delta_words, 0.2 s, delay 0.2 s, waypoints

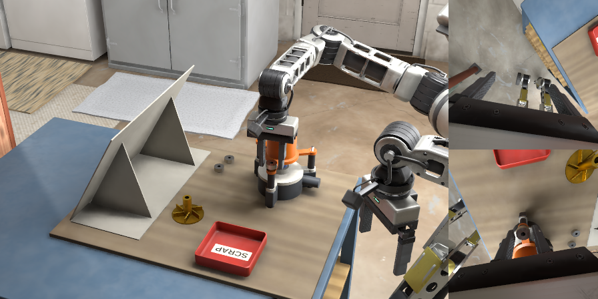R 102 820 1274, 0 100 0, -95 0 32, 36. L 267 729 856, 0 100 0, -30 0 95, 110. Base. Camera 963, -1 52 85, 100 1 0

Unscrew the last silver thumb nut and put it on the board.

R down 1 cw 49 L right 1 near 1 B500500500
